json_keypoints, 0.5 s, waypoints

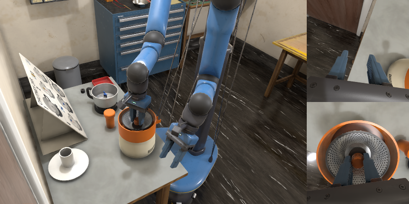R 434 239 156, 0 0 -100, 58 -81 0, 27. L 417 466 155, 51 13 -85, 24 -97 0, 44. Camera 743 915 860, -38 -67 -63, -89 46 4
{"right": {"points": [434.0, 239.1, 276.0, 420.3, 258.3, 156.0, 447.4, 220.2, 156.0]}, "left": {"points": [355.4, 451.0, 257.1, 424.3, 435.1, 155.1, 408.8, 497.0, 154.9]}}

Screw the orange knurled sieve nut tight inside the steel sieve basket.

{"right": {"points": [433.5, 239.4, 270.4, 422.5, 254.8, 150.5, 444.3, 224.1, 150.4]}, "left": {"points": [355.2, 450.8, 257.3, 424.2, 434.9, 155.2, 408.7, 496.8, 155.1]}}
